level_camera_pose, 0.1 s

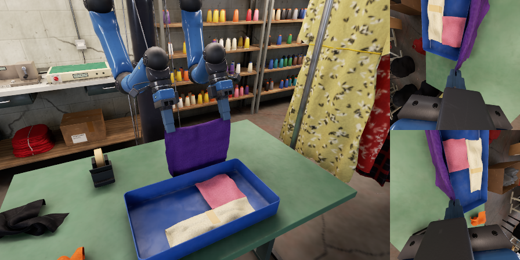R -84 336 609, 18 90 -39, 38 -43 -82, 2. L 107 336 696, 18 90 -40, -37 44 82, 2. Base. Camera 548, 0 49 87, 100 1 0
R479584402518590461538457418002 L527584424518590460463544582002 B500500500

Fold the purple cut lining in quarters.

R478587404518590461538457418003 L526587426518590460463544582003
